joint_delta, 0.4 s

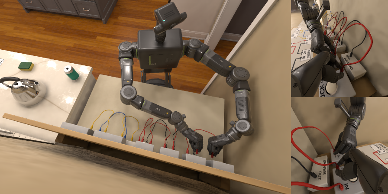R joints 96 0 -102 68 2 -28 56, 675 189 140, 81 14 -57, 21 84 50, 1, tips 12 35 124, 16 57 126, 6 44 68, -10 41 60, -22 40 55. L joints 97 46 -89 60 135 -54 -126, 695 270 142, 76 -15 -64, 26 96 9, 1, tips 13 -34 125, 16 -57 126, 6 -44 68, -10 -41 60, -21 -41 55. Torso joints 221. Base. Camera 723 -74 1013, -41 -3 -91, 2 100 -4

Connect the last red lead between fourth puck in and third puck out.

R500487502488523466492499t501513496i502488496m500501496r500501496l500502497 L505479496473493490513499t501487496i502512495m500499496r500499496l500499497 B500500500
